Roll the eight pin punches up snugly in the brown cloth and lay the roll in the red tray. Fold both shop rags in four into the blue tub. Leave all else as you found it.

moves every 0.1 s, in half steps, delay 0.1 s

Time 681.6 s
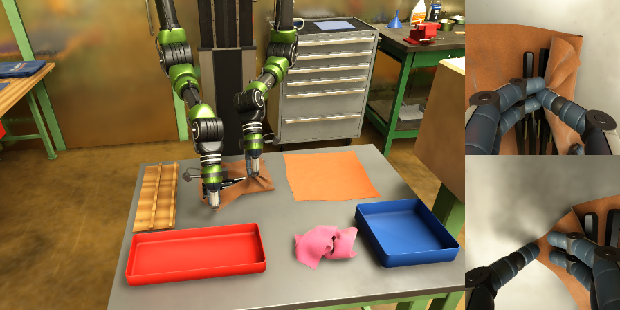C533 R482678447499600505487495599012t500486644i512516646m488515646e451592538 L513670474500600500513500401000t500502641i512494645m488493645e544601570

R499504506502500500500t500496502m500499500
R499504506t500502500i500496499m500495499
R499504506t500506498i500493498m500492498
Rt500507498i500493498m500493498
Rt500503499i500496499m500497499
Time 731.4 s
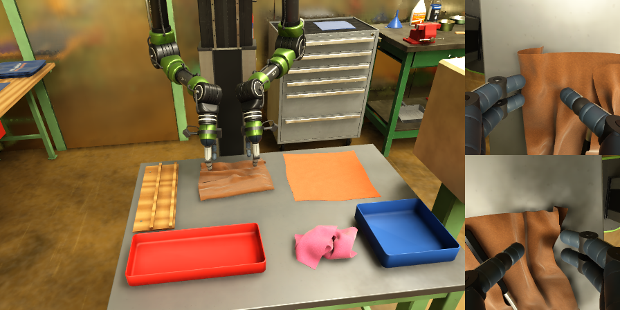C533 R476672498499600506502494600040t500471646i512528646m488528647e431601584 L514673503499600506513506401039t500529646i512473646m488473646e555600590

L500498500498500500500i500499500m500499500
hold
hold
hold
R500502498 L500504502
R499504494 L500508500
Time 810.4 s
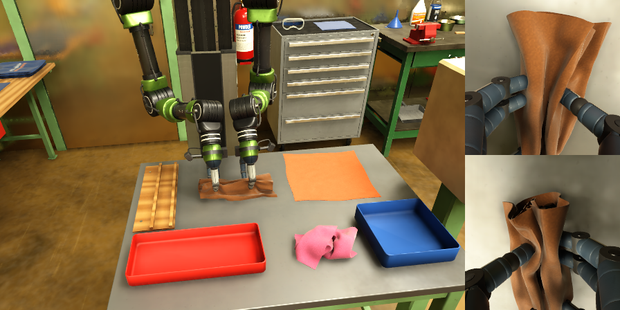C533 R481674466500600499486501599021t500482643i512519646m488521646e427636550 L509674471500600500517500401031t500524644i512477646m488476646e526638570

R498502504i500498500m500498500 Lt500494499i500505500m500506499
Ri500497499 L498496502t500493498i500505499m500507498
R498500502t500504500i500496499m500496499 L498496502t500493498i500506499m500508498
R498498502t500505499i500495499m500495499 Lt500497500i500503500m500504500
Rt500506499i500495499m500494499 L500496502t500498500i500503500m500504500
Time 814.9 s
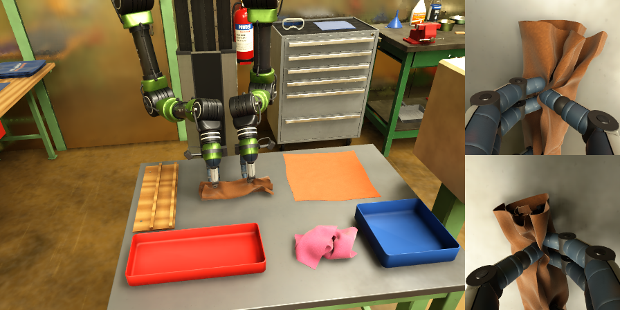C533 R481672467500600500486500599000t500493643i512507645m488508646e427636550 L509672471500600500517500401000t500505642i512494645m488494645e526638570

R500488502t500509496m500491497 L500488502
R498486502t500510495i500491496m500491496 L500486502
R498486502i500490496m500490496 L498486502
R498484502t500511494 L498486500
R500484502t500512494i500489495m500489495 L498486500
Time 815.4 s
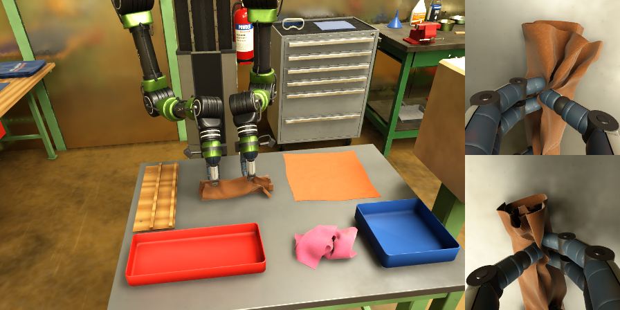C533 R481670467500600500486500599000t500494643i512506645m488507646e427636550 L509670471500600500517500401000t500505642i512494645m488494645e526638569

R500484502t500513494m500489495 L500486502
R500486502t500514493i500488494m500488494 L500486502
R498488502i500487494 L500488502
R498490502t500515492m500487494 L498490502
Rt500516491i500486493 L498492502
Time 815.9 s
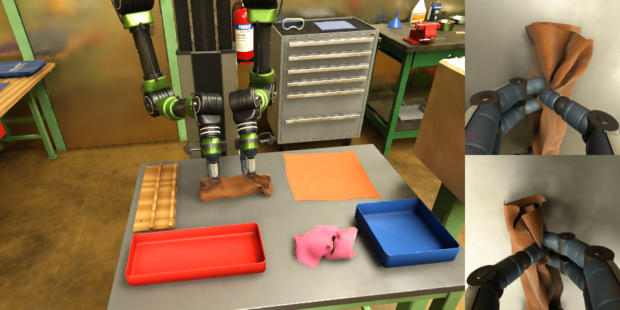C533 R481668467500600500486500599000t500494643i512506645m488507645e427636549 L509668471500600500517500401000t500505642i512494645m488494645e525638568

Rm500486493
R500496502t500517491i500485493
Rt500518490i500484492m500485493
Rm500484492
Rt500519489i500483492 L500498502
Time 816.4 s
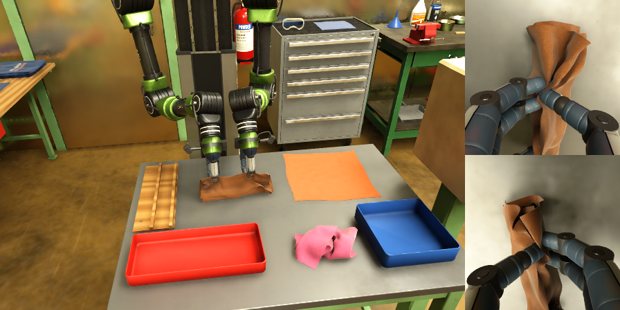C533 R481667467500600500486500599000t500494643i512506645m488507645e428636549 L509667471500600500517500401000t500505642i512494645m488494645e525639568

Rt500520488i500483491m500483491
Ri500482491
Rt500521487i500482490m500482491
Rt500522487i500481490
Rt500522486m500481490
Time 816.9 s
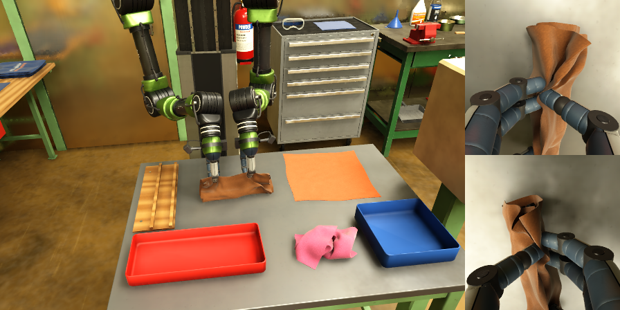C533 R481667467500600500486500599000t500494643i512505645m488506645e428636549 L509667471500600500517500401000t500505642i512494645m488494645e525639568

Rt500523485i500480489
Rt500524485m500480489
Ri500479489
Rt500525484i500479488m500479489
Rt500525483i500478488m500479488
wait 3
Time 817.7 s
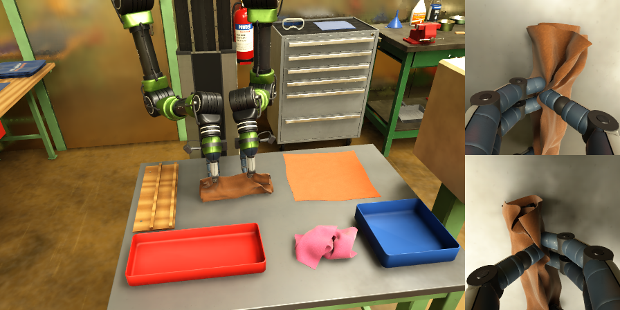C533 R481667467500600500486500599000t500495643i512505645m488506645e428636549 L509667471500600500517500401000t500505642i512494645m488494645e525639568

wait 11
R498500500 L500500500
R500500498 L500500498
R499502494 L499502494
R501504490 L499504492
R501506488 L499506490
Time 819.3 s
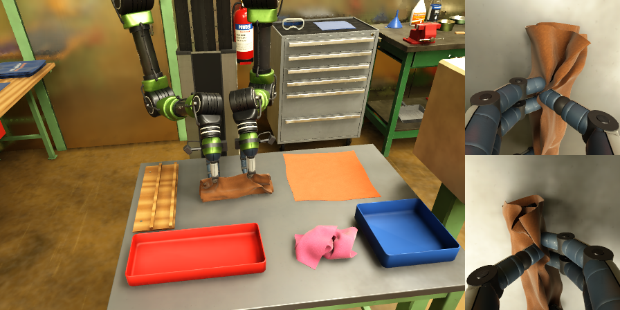C533 R481668466500600500486500599000t500495643i512505645m488506645e428636549 L509667470500600500517500401000t500505642i512494645m488494645e525639568

R501506488 L501506490
R499506490 L501506492
R499508492 L501508494
R499508492 L499508494
R499508492 L499510494
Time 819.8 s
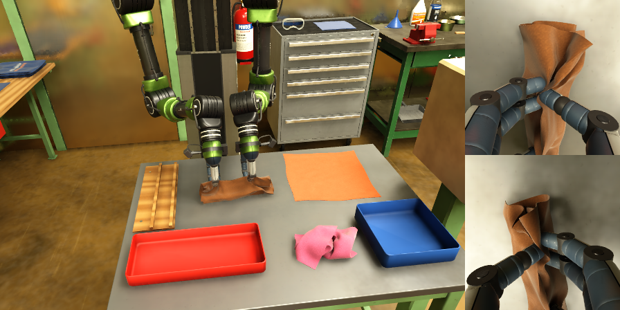C533 R482669464500600500486500599000t500495643i512505645m488506645e429636548 L509669468500600500517500401000t500505642i512494645m488494645e525639566

R499508492 L499508494
R499510492 L499508494
R499508492 L499506494
R499506494t500525484i500479488 L499506494t500477485m500520489
R500502496t500518489i500485492m500485492 L502502496t500483490i500515493m500515493
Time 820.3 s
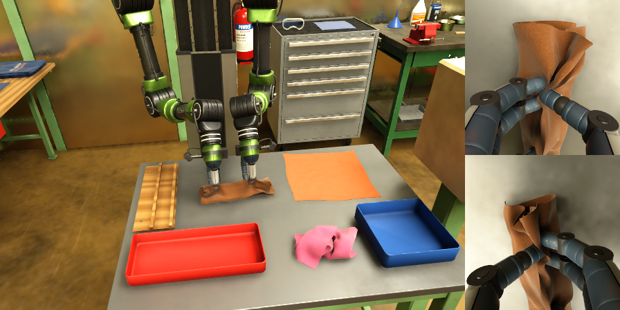C533 R482671462500600500486500599000t500495643i512505645m488506645e429635547 L510671467500600500517500401000t500505642i512494645m488494645e525639565

R500500496t500504498i500498498m500497498 Lt500497499i500502499m500503499
Rt500493502i500507501m500505501 L500500498t500507503i500494502m500494502
R500498498t500490503i500509502m500507502 L500500498t500511503i500491502m500491502
R500498498t500488503i500510502m500509502 Lt500512503i500490501m500490502
Rt500494502i500506501m500506501 L500498498t500506501i500494500m500495500
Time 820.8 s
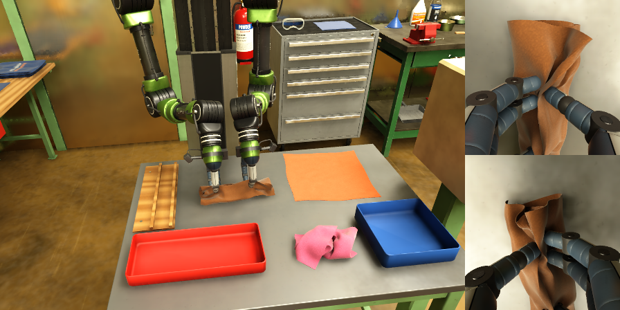C533 R482671461500600500486500599007t500487645i512512646m488512646e429635546 L510671466500600500517500401008t500513645i512488647m488488646e525639565

Rt500498500i500502500m500502500 Li500498500m500498500
Rt500498500i500502500m500502500 Lt500502500i500498500m500498500
R500500500
hold
hold
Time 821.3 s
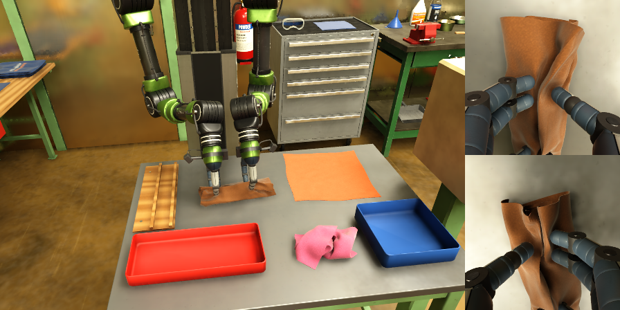C533 R482672460500600500486500599018t500482646i512517647m488517647e429635546 L510671465500600500517500401018t500518646i512483647m488483647e524639564

Rt500497500i500503500m500503500 L498498500t500503500i500497500m500497500
R500498500
L500498500t500502500
L500500500
Rt500498500i500502500m500502500 L500498500t500502500i500498500m500497500
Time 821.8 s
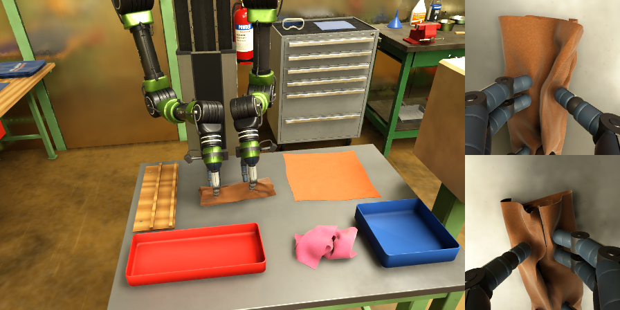C533 R482671460500600500486500599024t500479646i512520647m488520647e430635545 L510671465500600500517500401024t500521646i512480647m488480647e524639564

R498494502496500500500 L500496500496502500500
R496490502492500499500t500497500i500503500m500503500 L502490502492502499500t500503500i500496500m500496500
R494484501490500499500m500503500 L506484501490502499500i500497500
R494478501488502499500t500497500i500503500m500503500 L508478501488502499500t500504500i500496500m500497500
R494474501488502499500t500497500i500503500m500503500 L510474501488502499500m500497500
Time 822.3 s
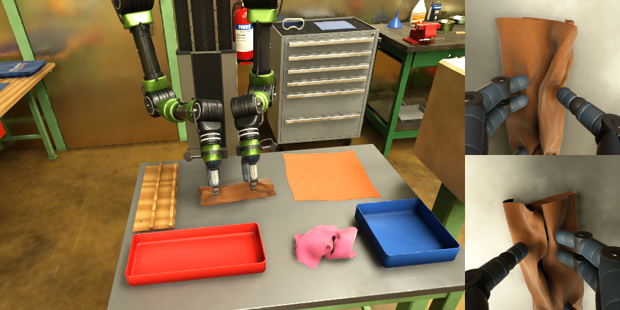C533 R482670460500600496486504599030t500476646i512523647m488523647e429635547 L510670465500600496516496401031t500524646i512476647m488476647e525639565

R494474501488502497500 L510474501488502497500t500504500i500497500m500497500
R494478501488502497500t500497499i500504499m500504499 L508476501486502497500i500497500m500497500
R494482503488502497500 L506480501488502497500
R496488502t500498500i500502500 L502488502490500499500
Rm500501500
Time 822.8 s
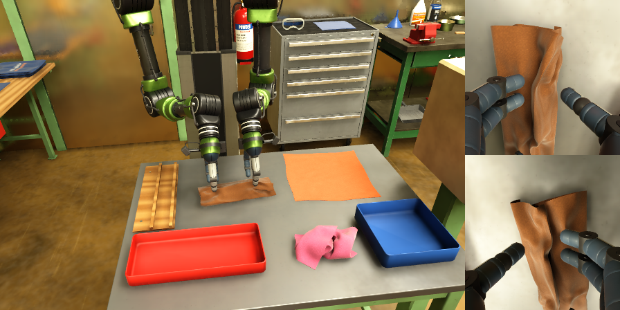C533 R481666459502599488487512598039t500472645i512528646m488527646e427636549 L512665464502599488515487402040t500529646i512472647m488472647e525638569

R498496502498500500500 L498498502498500500500
hold
hold
R500498496494500501500t500498500i500502500m500502500 L502498496496500498500t500503500i500498500m500497500
R501498488490500499500t500496500i500504500m500504500 L503496490490500499500t500504500i500496500m500496500
R502498478486500497500t500496500i500505500m500505500 L506496479486502497500t500504500i500495500m500495500
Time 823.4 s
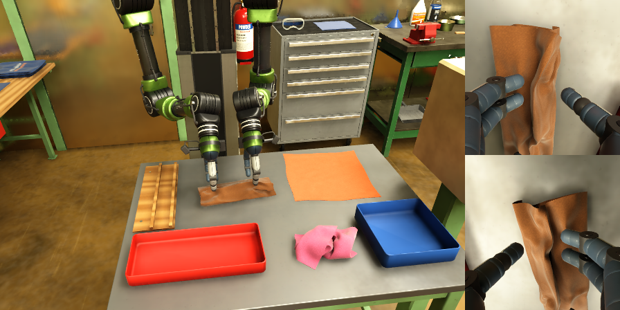C533 R481665459502599486487514598041t500470646i512528647m488528646e427636550 L512665464502599486515486402041t500530646i512472647m488472647e526638570

R503496468486502497500t500497500 L509496469484502497500t500503500
R502496458484502497500t500496500i500504500m500504500 L510496459484502497500t500504500i500496500m500496500
R504494451484502497500t500496500i500504500m500504500 L510494455484502497500t500504500
R502496456484502497500t500495500i500505500m500505500 L510494459484502497500t500505500i500495500m500495500
R501496462486502497500 L509496465486502497500
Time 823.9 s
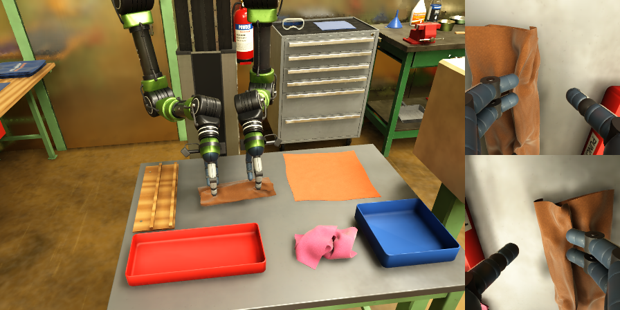C533 R481665452503597476488524596053t500464646i512534647m488534646e427636549 L514664457503597476513476404053t500536646i512466647m488466647e525638569

R500500472488500499500 L508502475488500499500
R500506478 L504508482
R500516482 L503516486
R499524486 L503522488
R499528488 L503526492
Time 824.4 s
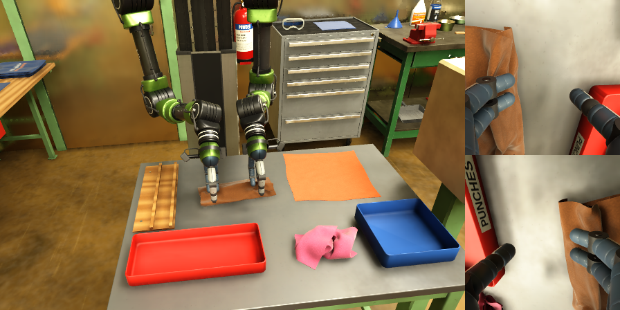C533 R482665446504595470489531595059t500461646i512538647m488538646e428636547 L516665452504595469513469406060t500539646i512462647m488462647e525639568

R497528492 L501528494
R497524494 L502524496
R498520496 L500522496
R500520496 L500520496
R500518496 L500518498
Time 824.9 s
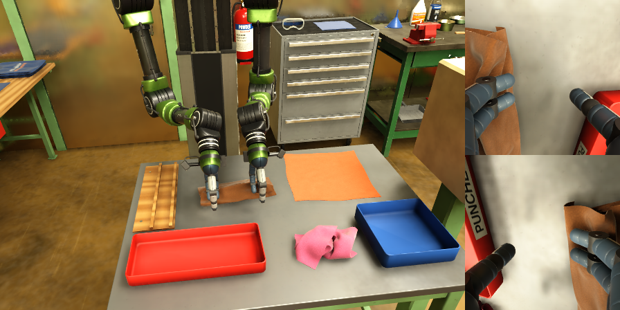C533 R482671443504595470489531595059t500461646i512538647m488538646e428635547 L516670450504595469513469406060t500539646i512462647m488462647e525639568

R500516498 L500516498
R500514498 L500514498
R500510498 L500512498
R500508498 L500510500
R500506498 L500508500
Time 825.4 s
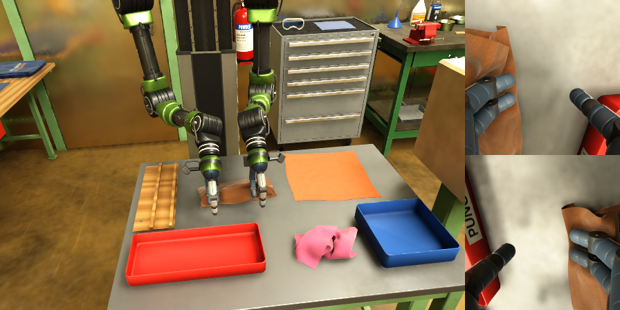C533 R482674442504595469489531594059t500461646i512538647m488538646e428635546 L516674449504595469513469406059t500539646i512462647m488463647e525639567

R500506500 L500506498
R500504498 L500504498
R500504496i500501500 L500504496m500498500
R499504494 L501502494m500497500
R499502492i500502500m500501501 L501502490
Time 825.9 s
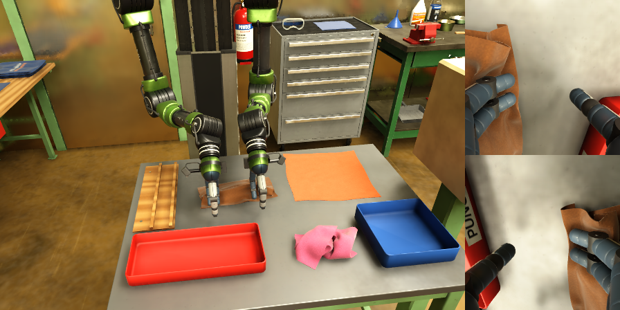C533 R482675442504595470489531595059t500461646i512537646m488537646e429635546 L517675448504595469513469406059t500539646i512462647m488463647e525639567

R501502490 L501502488
R501502488 L501502488
R501504488 L501502486
R501502488 L501502486
R501502488 L501502486i500499500
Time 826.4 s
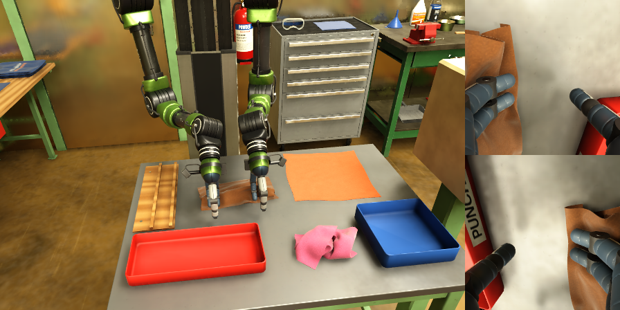C533 R482675440504595470489530595060t500461646i512538646m488538647e429635544 L517675446504595469513469406060t500539646i512462646m488462646e524639564

R501502488m500502500 L501502488
R501502488i500500501 L501502488
R501502490 L501502490
hold
R500502496 L500502496
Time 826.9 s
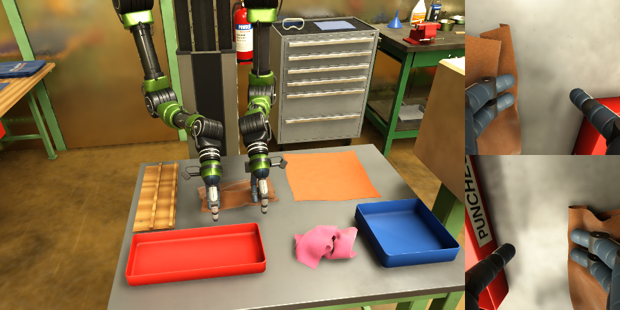C533 R483675437504595470489530595060t500461646i512538647m488538647e431634542 L517675443504595469513469406060t500539646i512462646m488462646e524639562

L500502498i500499500
hold
hold
Li500499501
Ri500501500
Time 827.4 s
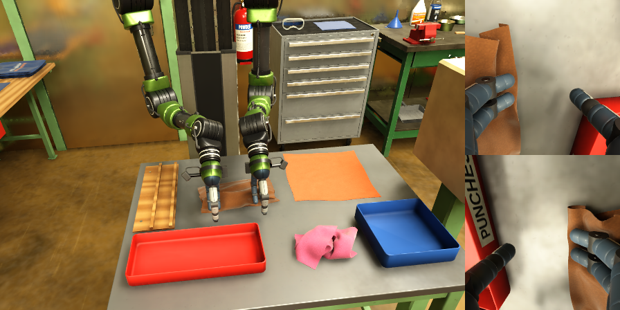C533 R483675436504595470489530595060t500461646i512538647m488538647e431634542 L517675442504595469513469406060t500539646i512462646m488462646e524639561

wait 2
Lm500500501
hold
Li500498500
Rm500500501 Lm500499500
Ri500501500
hold
Rt500501500i500500499m500499500 Lt500499500i500499500m500501500
Rt500503500i500498500m500498500 Lt500497500i500502500m500502500
R498504500t500507499i500495500m500495499 L500502500t500493499i500505500m500505500
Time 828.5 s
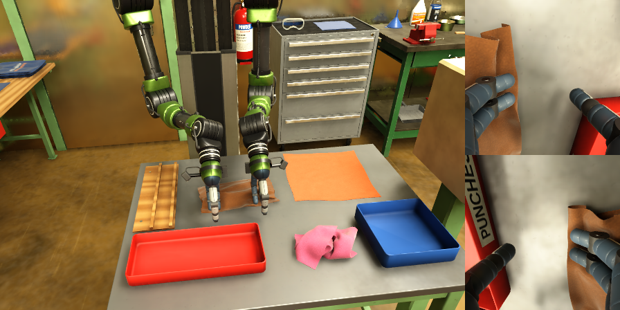C533 R483675436504595470489531595058t500462646i512538646m488537647e431634542 L517675442504595469513469406059t500539646i512462646m488463647e524639561

Rt500504499i500497500m500497499 L500502498t500496499i500503500m500503500
R500502498t500501500i500499500m500499500 L500500496t500489498i500509499m500509499
Ri500499501 L499500494t500501500i500501500m500501500
R500500498t500500501m500500501 L499500494t500501501i500501501m500501500
R500502498t500503500i500498500m500498500 L501500492m500498500
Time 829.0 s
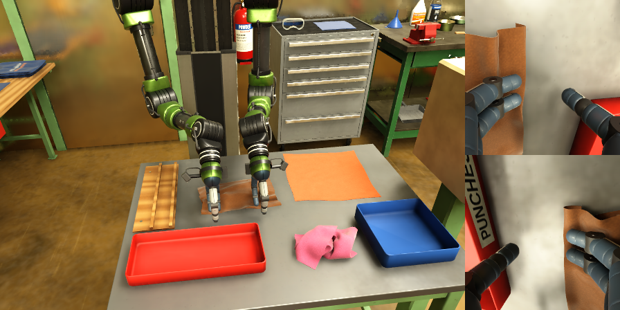C533 R483675436504595470489531595051t500465645i512533646m488533646e431634541 L517675441504595469513469406045t500531645i512469646m488469646e524639561

R500502496t500509498i500494499m500493499 L501500492m500501500
R500504496t500504500i500497500m500497500 L501502490t500497500i500502500m500502500
R500502496t500510498i500492499m500492499 L501502490t500493499i500505499m500505500
R500502496t500501500i500499500m500499500 L501502490t500496500i500503500m500502500
Rt500499501i500501501m500501501 L501502490t500490498i500508499m500508499
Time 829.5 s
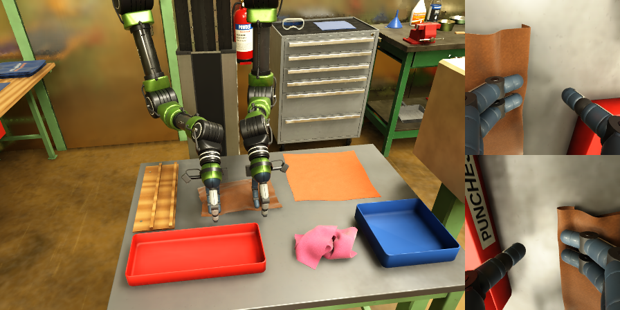C533 R483676435504595470489531595034t500475644i512526646m488526646e431633541 L518676439504595469513469406040t500529645i512472646m488471646e524638559

R500500496i500502501m500502501 L499502492t500499500i500501500m500501500
Rt500498501 L499500492t500502501i500499501
R500502498i500501501m500501501 Li500497501
Lm500498501
Li500498500
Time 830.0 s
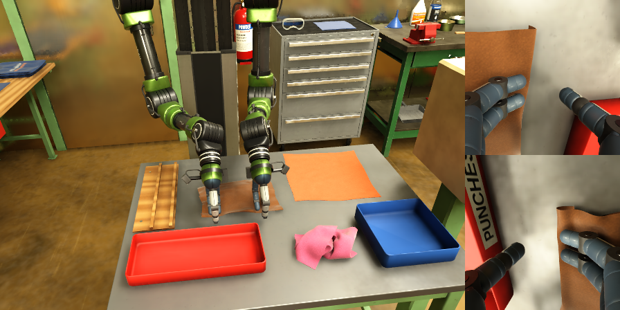C533 R483676434504595469489531595038t500472646i512527646m488527646e431633540 L518676438504595469513469406037t500528646i512474647m488473646e524638557

Rt500501500i500500501m500500501 Lt500499500i500499500m500500501
Ri500499500m500499500 L500502500
Li500501500
hold
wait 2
R498496502 L500494502m500499500
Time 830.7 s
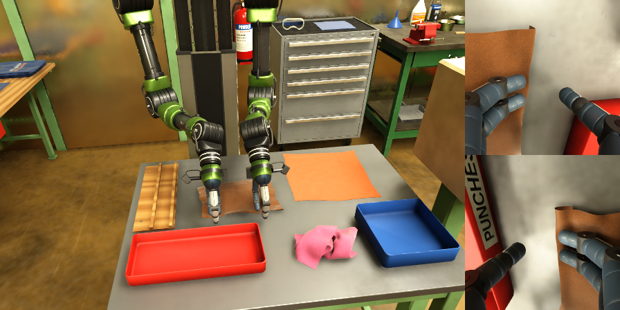C533 R483676434504595470489531595036t500473646i512525646m488525646e432633540 L518676437504595469513469406036t500527646i512474647m488474647e524638557

R498488502m500501501 L500488502
R496478504i500501501 L501476506
R495468506i500501500 L501468508
R493466511 L503464512
R493470511 L503468516t500501500
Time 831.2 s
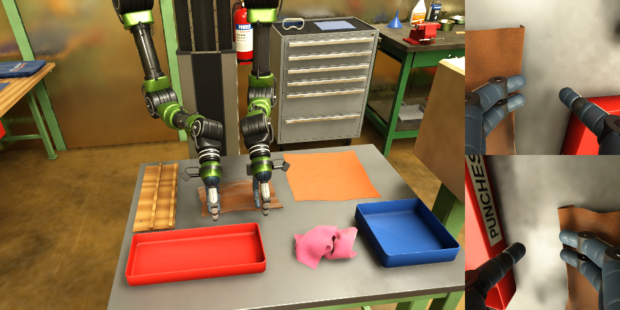C533 R482673434504595469489531595037t500473646i512526647m488527647e431633540 L518673438504595469513469406036t500527646i512474647m488473647e524638557

R491476515502502500500m500500499 L504476522502500500500
R488482521504502500500t500499500 L505482530504500500500i500499500
R485486531 L507488540
R482490542504502500500i500501500m500501500 L511488551504500500500
R478492550504500500500 L511490559506500499500
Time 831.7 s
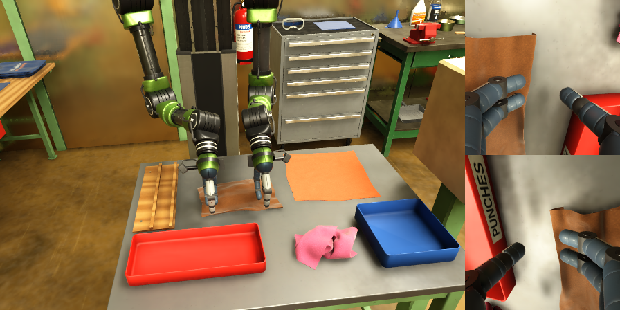C533 R480669438504596471490529595037t500472646i512526647m488526646e430634542 L520668443504595470513470405037t500528646i512473647m488473647e524638560

R477492554506502499500 L512492565t500501500i500499500m500499500
R476494552 L512492563506500501500
R480494548506502501500t500499500i500501500m500501500 L511494559m500499500
R483496540506500501500 L510496547506500501500
R488498529506500501500 L507498536
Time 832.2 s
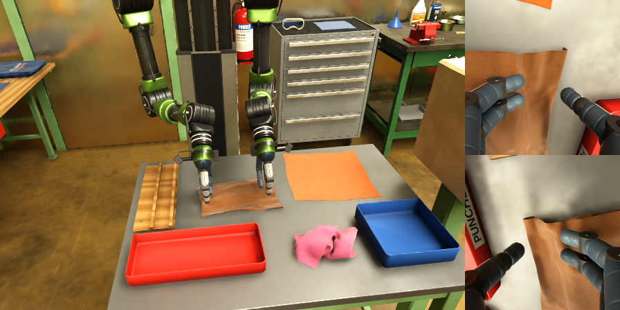C533 R476667448503596474491526596039t500471646i512528647m488527646e426636549 L522667455503596474513474404039t500529646i512472647m488473647e525638569

R494498519 L504498522504500500500
hold
hold
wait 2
R500500498498500500500t500503500i500498500m500498500
R503502492496500498500t500509498i500494499m500494499
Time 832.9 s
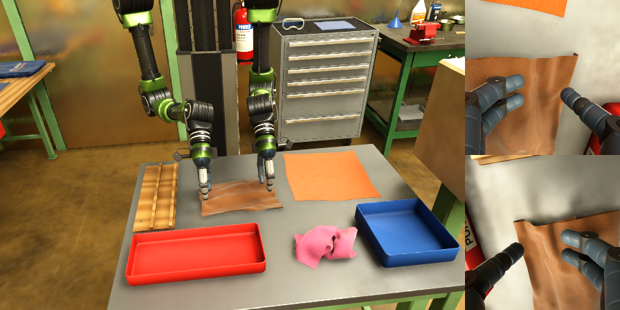C533 R475667451503597476490524597040t500471646i512528647m488528646e425637551 L523667458503597476513476404039t500529646i512472647m488472647e525638573

R506504481494500499500t500503499i500498499m500498499
R510504473494498499500t500512497i500490498m500491498
R511506467494498501500t500500501i500498501m500498501
R513508465494498501500t500504500i500497500m500497500
R511510467494498501500t500513495i500490497m500490497
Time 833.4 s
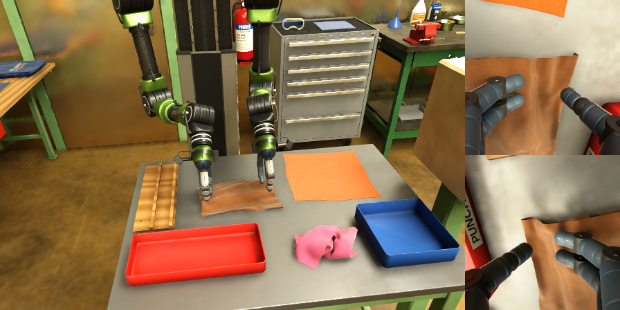C533 R477668447504596473490527596022t500481644i512520646m488521645e426636549 L523667458503597476513476404039t500529646i512472647m488472647e525638573

R510510471494498499500t500501500i500498500m500498500
R506512477494500499500t500507498i500493499m500493499
R503514484t500492503i500504502m500504502
R501520488t500493503
R501522490
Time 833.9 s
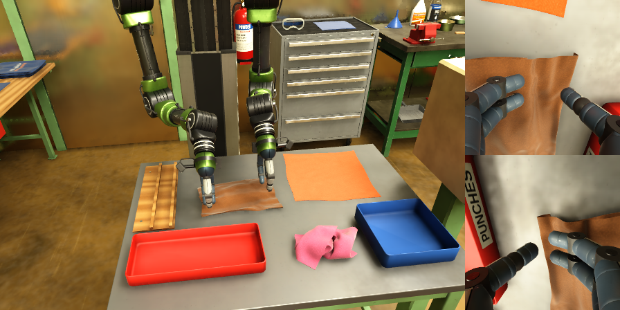C533 R479671441504595470489530595012t500486643i512515645m488515645e428635546 L523667458503597476513476404039t500529646i512472647m488472647e525638573

R501522492
R501520494
R500516496
R500512498
R500508498
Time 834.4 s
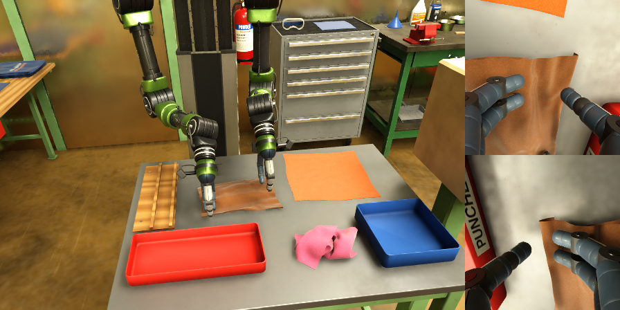C533 R479675439504595470490531595023t500479646i512519646m488519646e428635545 L523667458503597476513476404039t500529646i512472647m488472647e525638573

R500506498
R500504496i500501500
R500502496
R499500494
R499500492
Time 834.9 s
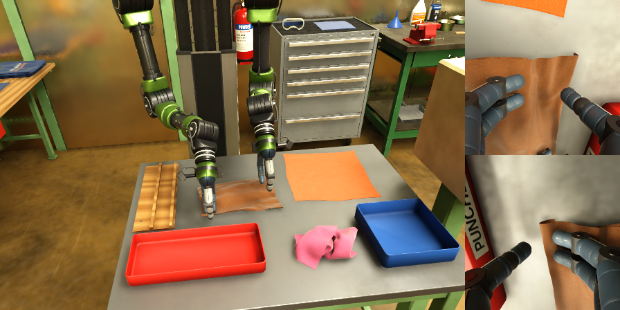C533 R479676438504595469490531595023t500479646i512519646m488519646e428635544 L523667458503597476513476404039t500529646i512472647m488472647e525638573

R501500490m500501501
R501500488i500501501
R503500486
R503500486m500502501
R503500486
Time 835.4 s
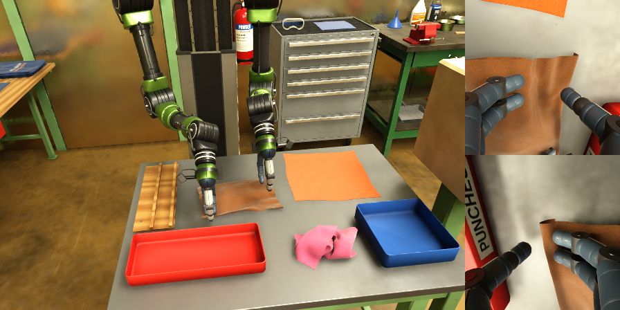C533 R479676436504595469490531595023t500479646i512520646m488519647e429634542 L523667458503597476513476404039t500529646i512472647m488472647e525638573

R501502486
R499502488
R499502490
R499502492
R499502494
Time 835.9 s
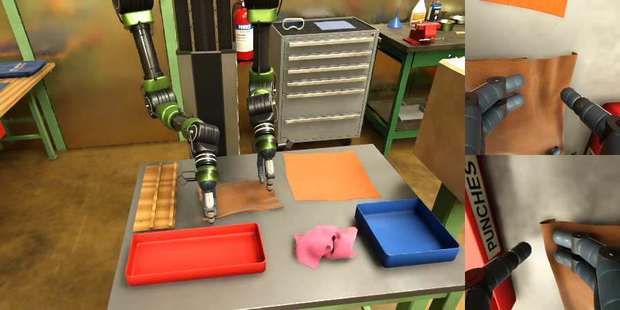C533 R480676433504595469490531595024t500479646i512520647m488520647e430633540 L523667458503597476513476404039t500529646i512472647m488472647e525638573

Ri500501500
Rm500501500
hold
hold
hold
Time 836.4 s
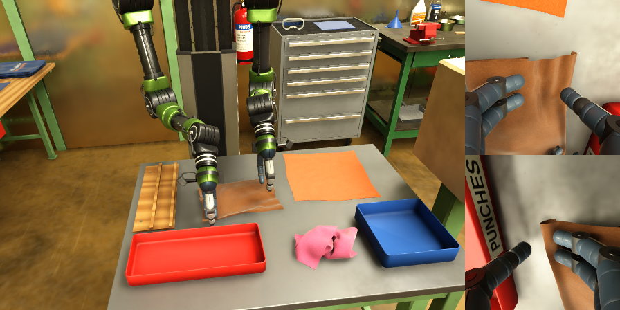C533 R480676432504595469490531595024t500479646i512520647m488520646e431633539 L523667458503597476513476404039t500529646i512472647m488472647e525638573

Rm500501500
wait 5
Rm500501501
hold
hold
hold
Rm500501501
R498500502t500498500i500503501m500503501 Lt500502500i500498500m500498500
R498494502500498500500 L494498501498500500500
R500484504500496502500t500496499i500505500m500505500 L488496499494498501500t500503500i500497500m500497500
R501470508500494502500t500497500i500505500m500505500 L480496498492496501500
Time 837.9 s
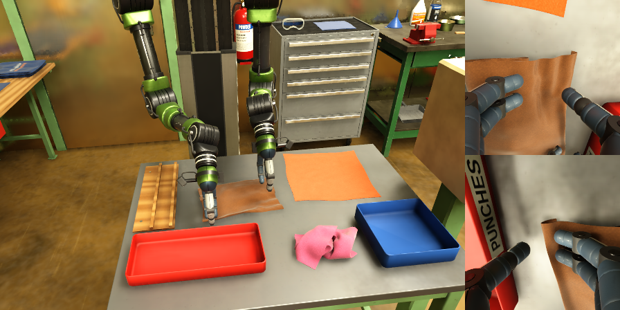C533 R480676432504595470489531595027t500477646i512522647m488522647e431633539 L523667458503597475513475404042t500530646i512471647m488471647e525638573

R503458512500494502500t500497500m500504500 L474494496492496501500t500503500i500497500m500497500
R503456516498494502500t500497500m500502500 L472494496492496501500i500497500m500497500
R506462520500494502500t500496500i500503500m500503500 L470496497492496501500
R508474527 L472498496t500501500
R511484535t500496500i500503500m500503500 L474502498
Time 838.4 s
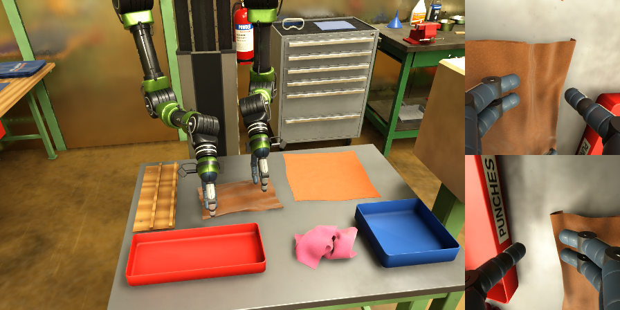C533 R481669434504595469485531594038t500472645i512527647m488527647e430633540 L518666457504595470516470406049t500533646i512467647m488467647e526638573

R512492549i500503500m500503500 L476504498
R515496557t500497500i500503500m500503500 L476506498
R513496555t500496500i500504500m500504500 L480506500
R510498549 L484508501
R505500536 L492510501
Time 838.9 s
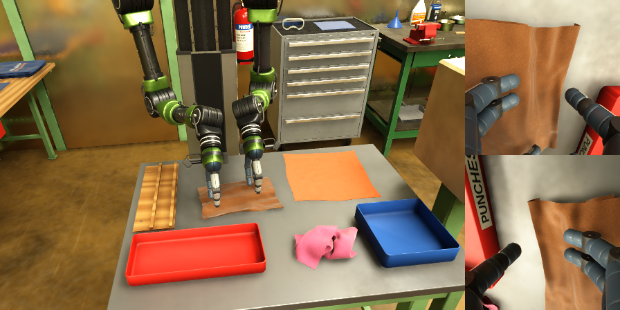C533 R484668444504595470484531594047t500467645i512532647m488532647e429635546 L513667456504595470516469406049t500534646i512467647m488467647e526638573

R502504524 L496510500
R501508516 L498510500
R499512510 L498510502
R499512508 L498510502
R497514508 L498510502
